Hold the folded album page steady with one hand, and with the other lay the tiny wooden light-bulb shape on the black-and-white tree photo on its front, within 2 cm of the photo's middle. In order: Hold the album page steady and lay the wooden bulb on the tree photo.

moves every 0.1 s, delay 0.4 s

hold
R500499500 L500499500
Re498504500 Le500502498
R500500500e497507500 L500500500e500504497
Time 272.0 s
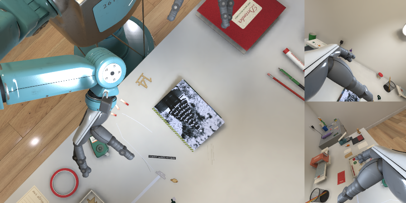C578 R472658247544546423411533469096t515488623i521606624m504606625e414600278 L524635324489541409401496511096t515512623i521394624m504394625e569626394

Re497507500 Le501504497
L500500500
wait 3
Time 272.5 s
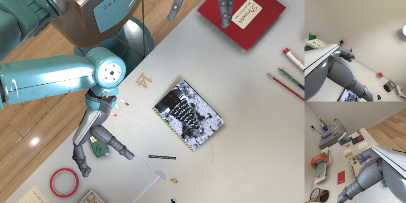C578 R472658247544546423411533469096t515488623i521606624m504606625e413602278 L524635324489541409401496511096t515512623i521394624m504394625e569627393

hold
R501506499e504496507 L501506499e501505498
R501515499e507496513 L502514498e503513495
R502521499e507502513 L505523496501500501500e506522492
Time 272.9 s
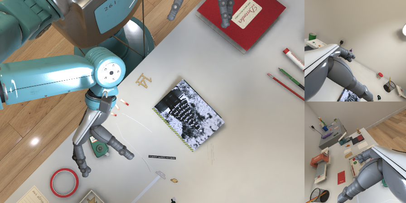C578 R472658247544546423411533469096t515488623i521606624m504606625e412602278 L524635324489541409401496511096t515512623i521394624m504394625e569627393

R501520500e505506511 L506526494502500502500e507526492
R499513501e503504510 L505521495e506521494
R498504502e501498509 L502510498501500501500
Re500496505
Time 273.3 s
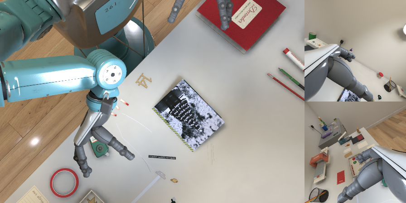C578 R473661247544546423411533469096t515488623i521606624m504606625e414601280 L524638323489541409401496511096t515512623i521394624m504394625e570630392

hold
hold
R500501499
hold
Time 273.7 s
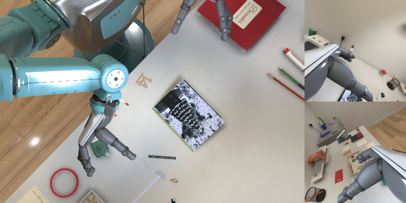C578 R473667247544546423411533469096t515488623i521606624m504606625e416603285 L526646321488542410401494511096t515512623i521394624m504394625e572638389

Rm500499500
Ri498500500m500485500
Ri496500500m500453485
Ri495500500m501444465
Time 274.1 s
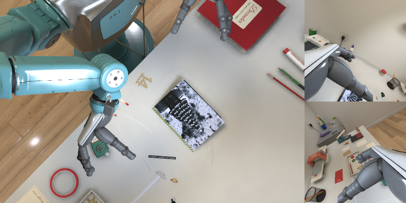C578 R472667247544546423411533469096t515488623i521606624m504606625e416602285 L526646321488543410401494511096t515512623i521394624m504394625e572638390

Ri496500500m502456453
Rm502480462
hold
hold
